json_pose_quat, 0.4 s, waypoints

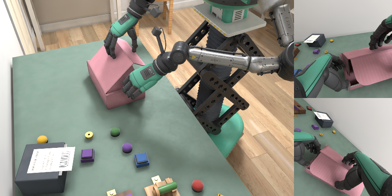R 478 90 951, -2 0 -100, 100 8 -2, 67, tips 15 8 125, 21 88 125, 4 90 125, -13 92 122, -28 88 109. L 479 207 883, 4 -51 -86, -99 -16 4, 43, tips 14 -18 124, 21 -75 125, 4 -76 125, -13 -76 122, -27 -78 109. Base. Camera 701 892 1482, -27 -69 -68, -93 37 0
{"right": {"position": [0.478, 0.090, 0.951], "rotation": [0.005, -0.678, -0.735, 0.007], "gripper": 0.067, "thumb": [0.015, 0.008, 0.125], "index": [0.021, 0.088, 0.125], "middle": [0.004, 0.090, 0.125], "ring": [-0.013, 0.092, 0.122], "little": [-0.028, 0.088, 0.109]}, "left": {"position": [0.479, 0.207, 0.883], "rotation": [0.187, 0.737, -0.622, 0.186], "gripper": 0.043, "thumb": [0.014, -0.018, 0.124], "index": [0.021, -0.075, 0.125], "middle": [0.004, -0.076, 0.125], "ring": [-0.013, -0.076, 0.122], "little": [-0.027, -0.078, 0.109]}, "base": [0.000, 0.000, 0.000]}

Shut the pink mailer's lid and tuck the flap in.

{"right": {"position": [0.480, 0.089, 0.944], "rotation": [-0.047, -0.677, -0.733, -0.051], "gripper": 0.045, "thumb": [0.015, 0.014, 0.125], "index": [0.021, 0.083, 0.125], "middle": [0.004, 0.085, 0.125], "ring": [-0.013, 0.093, 0.122], "little": [-0.028, 0.083, 0.109]}, "left": {"position": [0.479, 0.206, 0.877], "rotation": [0.187, 0.738, -0.622, 0.183], "gripper": 0.041, "thumb": [0.014, -0.021, 0.124], "middle": [0.004, -0.075, 0.125]}}
